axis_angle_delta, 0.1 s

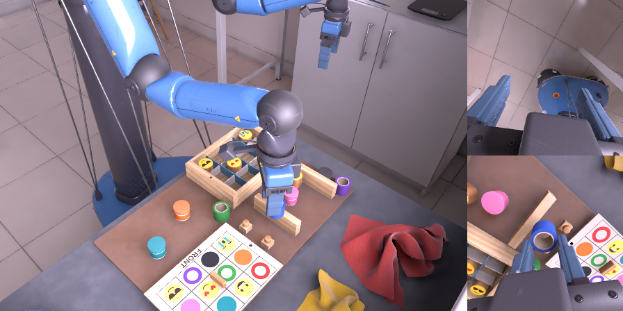R 540 -311 860, 0 0 -100, 54 -84 0, 35. L 481 300 855, 0 0 -100, 0 -100 0, 94. Base. Camera 702 -821 1490, -31 65 -69, 90 43 0

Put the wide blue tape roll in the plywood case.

right position: -2.5 1.5 0.0; rotation: 0.00 0.00 -1.00 20.0; gripper: 3.3
left position: 0.0 0.0 0.0
base: 0.0 0.0 0.0
